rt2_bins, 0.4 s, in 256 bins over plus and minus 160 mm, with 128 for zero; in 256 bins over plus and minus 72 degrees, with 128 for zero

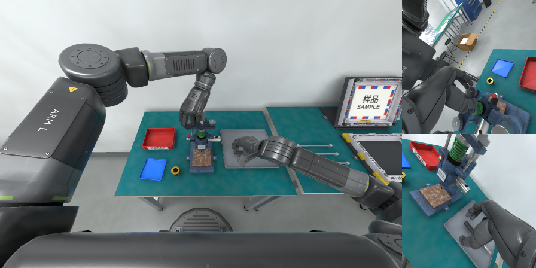R 361 -176 911, 0 0 -100, 94 35 0, 50, tips 15 14 124, 23 79 125, 6 79 125, -10 40 66, -21 39 59. L 428 35 1058, 0 0 -100, 82 -58 0, 30, tips 15 -24 124, 24 -70 125, 6 -69 126, -10 -40 66, -21 -39 59. Base. Head 0 52. Camera 70 -3 1444, 61 0 -79, 0 -100 0

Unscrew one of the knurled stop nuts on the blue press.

0 128 128 128 128 128 128 121 128 128 128 128 128 128 128 128 128 128 128 128 128 128 128 128 128 128 128 128 122 174 128 128 128 128 128 128 128 128 128 128 128 128 128 128 128 128 128 128 128 128
